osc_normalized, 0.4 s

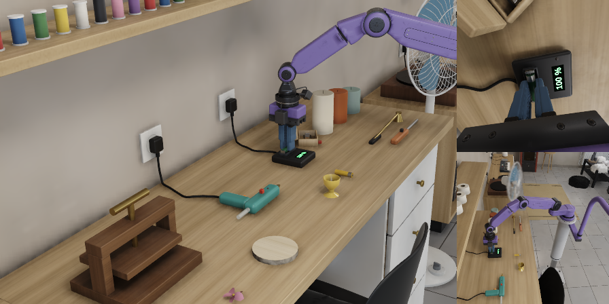R 609 221 45, 0 1 -100, -100 0 0, 13. Camera -200 1686 732, 53 -76 -39, -83 -55 -4

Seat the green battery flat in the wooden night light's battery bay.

[-0.004, -0.003, 0.011, 0.000, 0.000, 0.000, 0.41]
